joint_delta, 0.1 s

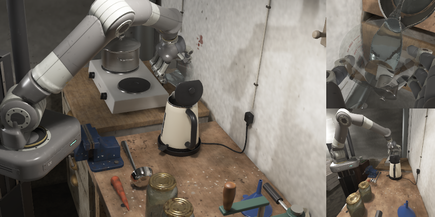R joints -25 40 57 94 -42 43 -157, 276 655 309, -7 50 -87, -60 -72 -36, 106, tips 0 -67 176, 30 62 178, 0 62 178, -30 58 178. Torso joints 884. Camera 904 -960 1102, -33 80 -49, 91 40 5

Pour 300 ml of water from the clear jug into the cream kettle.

R519505514505512493491485t500528499i500486500m500486500r500486499
